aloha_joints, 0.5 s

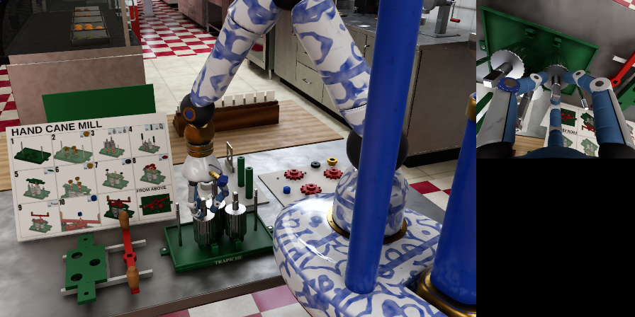R joints -43 24 -7 124 5 32 -30, 360 219 124, 0 -1 -100, 48 88 -1, 27, tips 0 -22 147, 19 11 146, -19 11 146. Torso joints 581. Base. Camera -417 630 689, 75 -49 -44, -55 -83 -1
[-0.747, 0.427, -0.128, 2.169, 0.088, 0.553, -0.517, 0.19, 0.000, -0.022, 0.147, 0.019, 0.011, 0.146, -0.019, 0.011, 0.146, 0.581, 0.000, 0.000, 0.000]

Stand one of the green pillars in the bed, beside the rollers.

[-0.754, 0.304, -0.142, 2.143, 0.055, 0.701, -0.496, 0.23, 0.000, -0.025, 0.147, 0.021, 0.012, 0.146, -0.021, 0.012, 0.146, 0.581, 0.000, 0.000, 0.000]
